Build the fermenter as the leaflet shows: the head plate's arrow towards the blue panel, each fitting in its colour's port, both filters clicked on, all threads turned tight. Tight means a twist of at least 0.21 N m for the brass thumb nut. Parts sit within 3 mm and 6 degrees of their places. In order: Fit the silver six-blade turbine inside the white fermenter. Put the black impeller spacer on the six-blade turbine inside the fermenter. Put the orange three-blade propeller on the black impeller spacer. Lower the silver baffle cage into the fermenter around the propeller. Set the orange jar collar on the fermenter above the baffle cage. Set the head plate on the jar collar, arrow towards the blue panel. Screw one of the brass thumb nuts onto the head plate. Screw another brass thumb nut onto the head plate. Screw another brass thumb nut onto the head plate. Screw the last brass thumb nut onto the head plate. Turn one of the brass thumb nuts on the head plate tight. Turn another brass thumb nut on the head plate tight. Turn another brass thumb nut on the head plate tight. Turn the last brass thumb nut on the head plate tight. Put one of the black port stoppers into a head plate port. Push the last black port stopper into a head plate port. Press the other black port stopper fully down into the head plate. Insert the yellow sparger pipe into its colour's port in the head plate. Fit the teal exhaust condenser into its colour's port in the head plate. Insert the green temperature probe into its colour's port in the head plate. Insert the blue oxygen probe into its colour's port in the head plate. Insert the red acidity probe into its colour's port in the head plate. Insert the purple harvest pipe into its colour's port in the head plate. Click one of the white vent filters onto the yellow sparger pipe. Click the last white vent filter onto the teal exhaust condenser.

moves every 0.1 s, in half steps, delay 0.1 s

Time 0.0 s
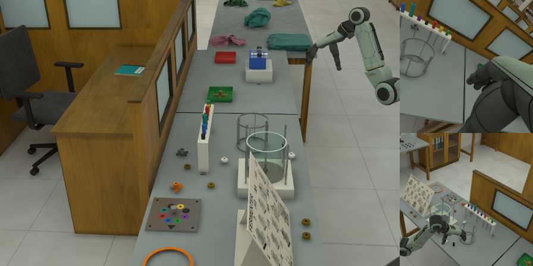C529 R632698753500600500409500542115t519487648i527625649m505626650r484626645e691708701

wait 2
Ri501500500m501500500r500488501
Ri502500500m502500500r500451492
Ri503500500m502500500r502429465
Rm502500500r503439437
Rr503470444
Rr501494468
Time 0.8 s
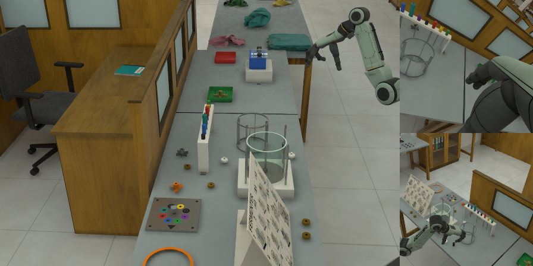C529 R632698753500600500409500542115t519487648i530625649m507626650r485555612e691708701

hold
hold
R489506491500492500500
R470518478500482500500
R455528467500474500500
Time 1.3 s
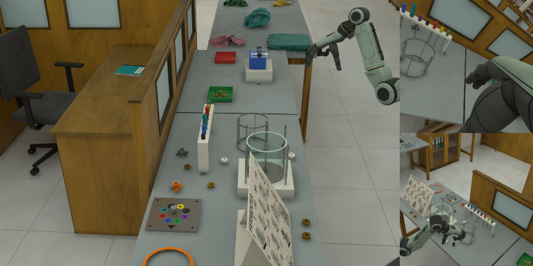C529 R632698752500600500408500539115t519487647i530625649m508626650r486549580e691708701

R447532461500468500500
R445534458500464500500
R445532458500464500500
R445532458498466501500
R445534458500466503500
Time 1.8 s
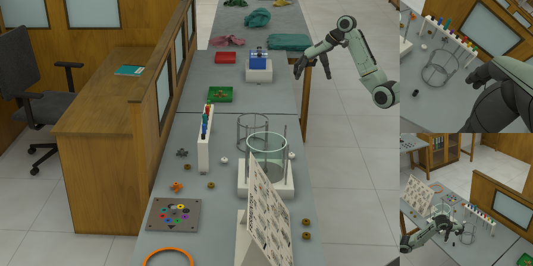C529 R618707742501600500401501510115t519487647i530625649m508626650r486548580e686709696

R446534459501466502500
R445534458500464500500
R445532458498464501500
R445534458498466501500
R446534457501466502500
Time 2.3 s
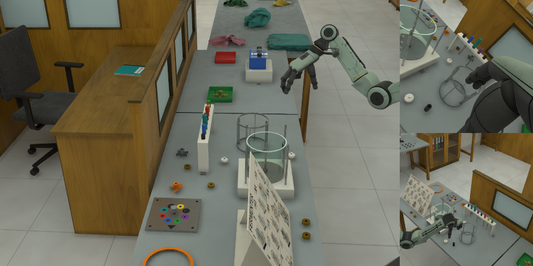C529 R602716730501600500403501476115t519487647i530625649m508626650r486548580e680708692

R446532459501466502500
R445532458498466501500
R445534458498466501500i500499500
R446534459501466502500t500504501i500495501m500496500
R448532458501466502500t500505501m500495500
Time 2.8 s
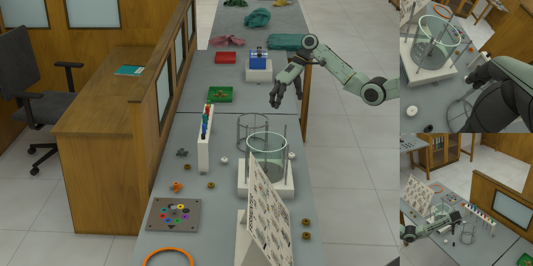C529 R587726719501600500416500446115t519487647i530625649m508626650r486548580e671701688

R462522469501474502500m500495500
R484508488t500505501i500498500m500499500r500500499
Rt500501500i501500500m500499500
hold
Ri500501500
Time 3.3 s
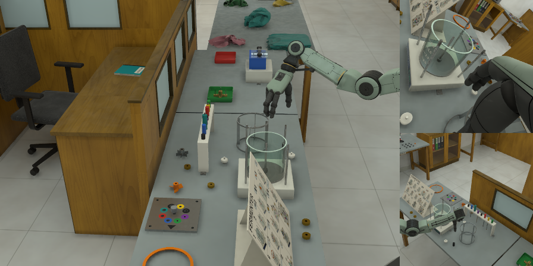C529 R579731712500600501427501431107t520494649i530619650m508621650r486549580e664694687

Rt500499500
hold
R500490500e500488500
R500472500e500470500
R500456500e498456501
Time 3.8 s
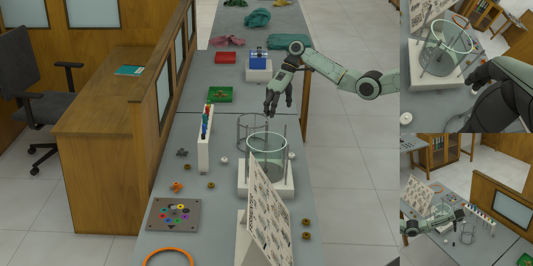C529 R579730713500600500427500432109t520492649i531620650m508620650r486548579e665694687

R502452499e498454501
R502454499e500454500
R500462500e500458500
R500476500e500472500
hold
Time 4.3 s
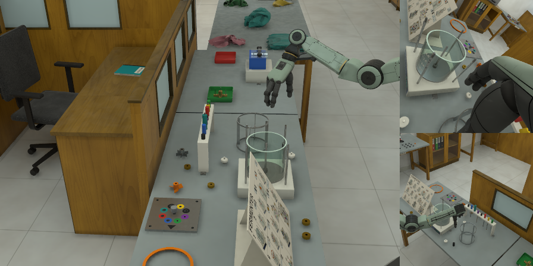C529 R579718713500600501427500432109t520492649i531620650m508620650r486548579e665681687

hold
hold
hold
hold
R503498500498516501500t500503500i500497500m500497500
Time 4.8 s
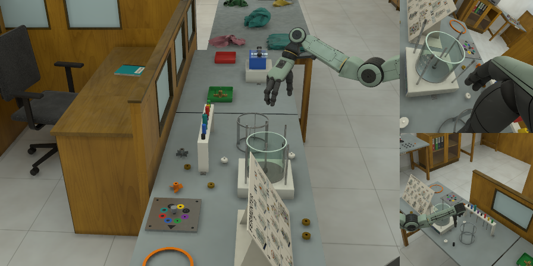C529 R579717713500600501427500432109t520492649i531620650m508620650r486548579e665680687

R504496502498530501500t500507500i500494500m500493500
R506496500501536502500t500510500i500491500m500490500
R504494499501536502500t500511500i500490500m500489500
R504498499501536502500t500511500i500489500m500489500
R504498502501536502500t500511500i500489500m500489500
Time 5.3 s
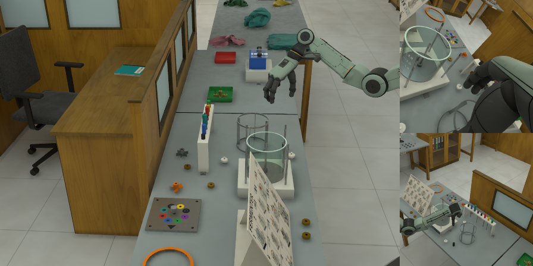C529 R580716713499600501411499455086t520504649i530609650m508609650r486548579e669690683

R504498502501536502500t500511500i500489500m500489500
R504496502503536500500t500510500i500489500m500489500
R503496500503536500500t500509500i500489500m500489500
R502496499503536500500t500509500i500489500m500489500
R503498500503536500500t500509500i500495500m500495500
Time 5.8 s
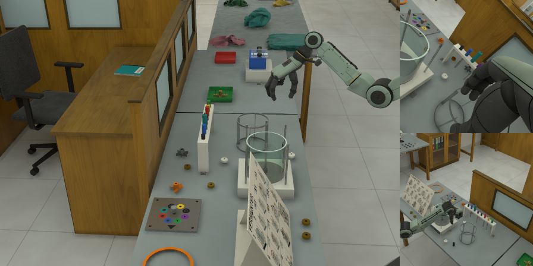C529 R581715713498600503401499489053t520519649i530592650m508592650r486548579e673699678

R504498502503536500500t500503500i500495500m500495500
R503498500503536500500t500503500
R504496499503536500500t500502499
R504496499503536500500t501515497i500492498m500493498r500500498
R503498500503534500500t500502500i500499500m501500500r500500501
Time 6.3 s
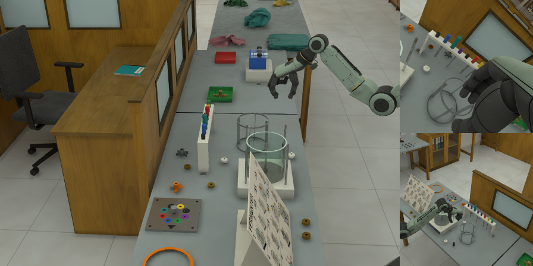C529 R582714714499600505403498524039t520526649i530585650m508585650r486548579e674704671

R503498500504534499500t500506499i500496499m500497499r500500499
R503496500503536497500t499494501i500504501m500503501r500500501
R503498500502536499500
R503498500502536499500
R503498500503536497500
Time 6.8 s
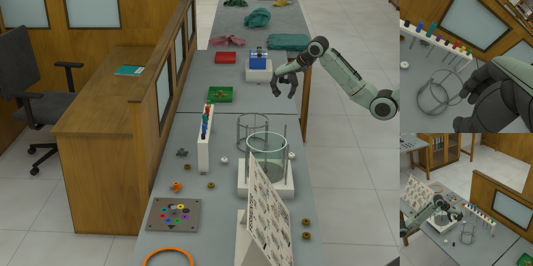C529 R583714714502600507416498555036t520529648i530584650m508584650r486548579e673706666

R501496502504536499500
R503496500504536499500
R503496500502536499500
R501496502502536499500
R503496500503536497500
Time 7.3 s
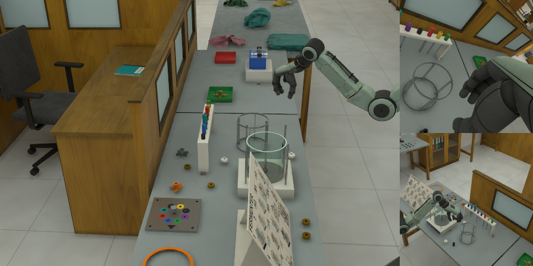C529 R584713714505600507441497580038t519528648i530585650m508584650r486549579e669704661

R503498500502534496500
R503498500502536496500
R501496502502536499500
R503496503502532499500
R501498502502520499500
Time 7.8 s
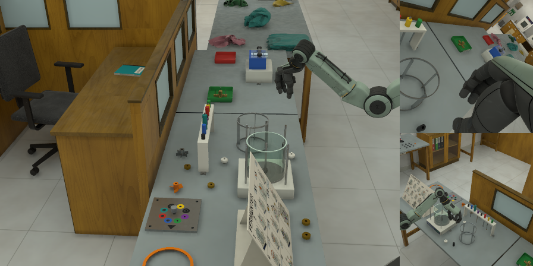C529 R585712714510599506471497596038t519528648i530585650m508584650r486549579e663699658

hold
hold
hold
B502500501
B507500502
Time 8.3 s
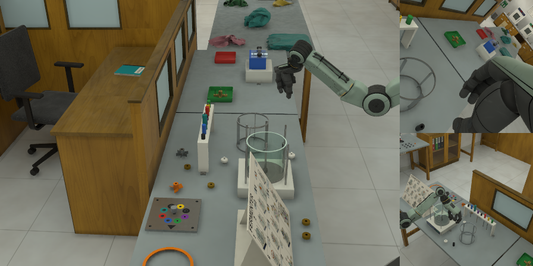C529 R585712714511599506476497597038t519528648i530585650m508584650r486549579e662697658

R500500500 B515500504
B523500507
B531500509
B538500511
B544501513
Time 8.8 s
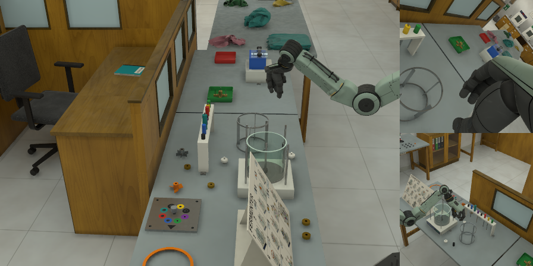C529 R573712715510599506474496597038t519528648i530585650m508584650r486549579e652698660

B549501515
B554501515
B557501515
B560501517
B562501517
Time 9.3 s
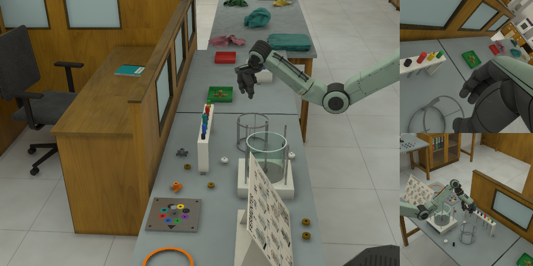C529 R541712716510599507468497595038t519528648i530585650m508584650r486549579e625698665

B562501517
B561501517
B560501517
B558501516
B554501515
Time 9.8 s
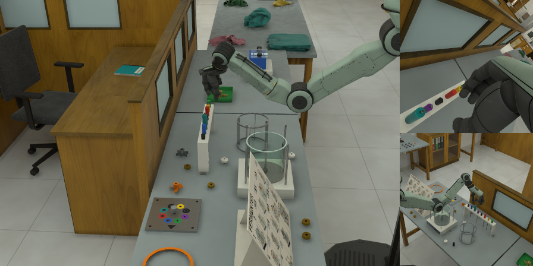C529 R504712714510599508462497593038t519528648i530585650m508584650r486549579e591698669

B549501514
B544501512
B538501510
B531500508
B524500506
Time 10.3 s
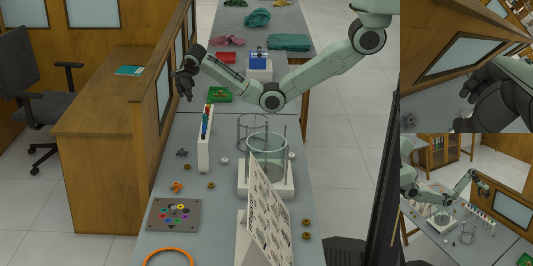C529 R477712711509599508458497590038t519528648i530585650m508584650r486549579e565697671

B516500505
R503498500500500500500 B508500503
hold
R504496499
hold
